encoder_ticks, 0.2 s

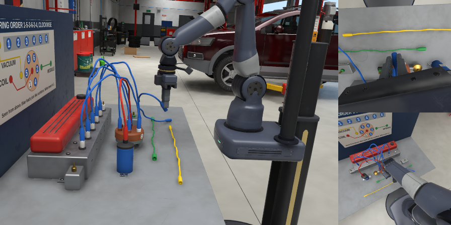R joints -8 17 107 0 56 -7, 397 51 995, 0 0 -100, -26 96 0, 14. Torso joints 518. Base. Camera 456 1227 1293, -6 -96 -27, -100 5 6
1952,2242,3262,2049,2689,1969,14,518,0,0,2048

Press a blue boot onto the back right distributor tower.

2015,2224,3270,2082,2639,1762,0,518,0,0,2048
